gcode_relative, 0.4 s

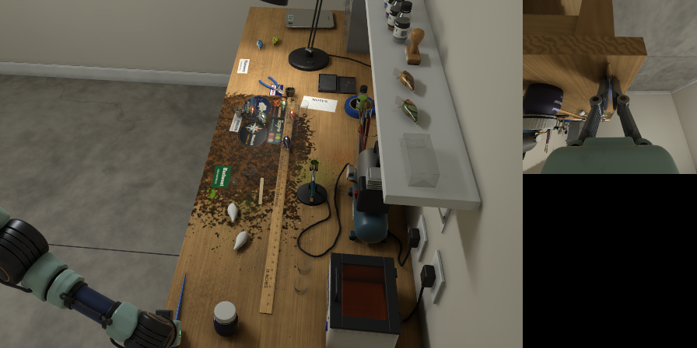R 28 489 19, -52 -5 -85, 9 -100 0, 6. Base. Camera 597 781 1088, -72 -10 -69, -14 99 -1

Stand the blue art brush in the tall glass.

G91 G1 X-4.4 Y3.7 Z33.3 A1.6 B-0.4 C1.4 S0.0
